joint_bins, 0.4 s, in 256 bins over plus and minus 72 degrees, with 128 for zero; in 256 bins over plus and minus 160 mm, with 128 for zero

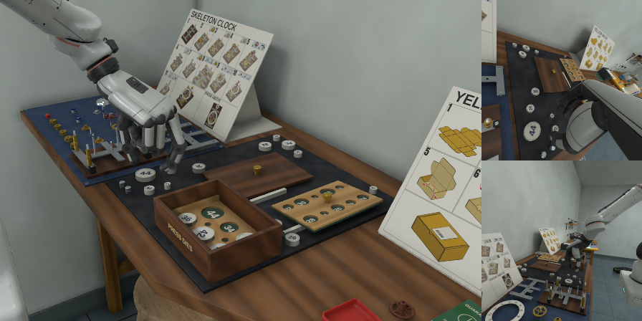R joints -36 0 127 -61 64 88, 483 159 80, -3 2 -100, 73 -68 -4, 49, tips 21 32 177, 33 102 178, 9 102 178, -14 57 93, -30 56 84. Torso joints 469. Base. Camera 178 -754 555, 44 78 -45, 87 -49 1

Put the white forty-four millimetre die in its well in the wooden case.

117 139 121 122 135 142 91 128 128 128 128 128 128 128 128 128 128 128 128 128 128 128 128 128 128 128
